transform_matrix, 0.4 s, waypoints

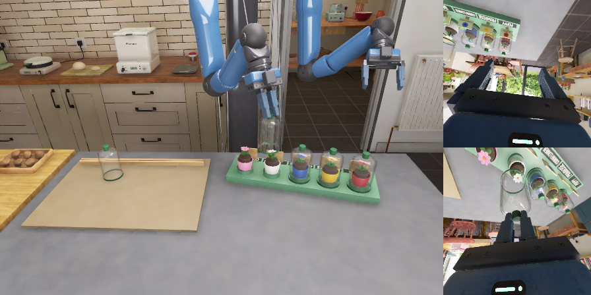R 494 -125 1136, 47 7 -88, -16 99 0, 18. L 462 283 1161, 64 -37 -67, 50 87 0, 94. Base. Camera 1232 -470 1487, -84 22 -50, 27 96 -4
right matrix: -0.870 -0.159 0.466 0.494 -0.142 0.987 0.071 -0.125 -0.472 -0.005 -0.882 1.136; gripper: 0.018
left matrix: -0.581 0.499 0.643 0.462 0.337 0.866 -0.369 0.283 -0.741 0.003 -0.671 1.161; gripper: 0.094
base: 0.000 0.000 0.000

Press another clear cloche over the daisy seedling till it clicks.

right matrix: -0.875 -0.172 0.453 0.497 -0.152 0.985 0.080 -0.111 -0.460 0.002 -0.888 1.131; gripper: 0.008
left matrix: -0.580 0.500 0.643 0.462 0.337 0.866 -0.369 0.283 -0.742 0.003 -0.671 1.161
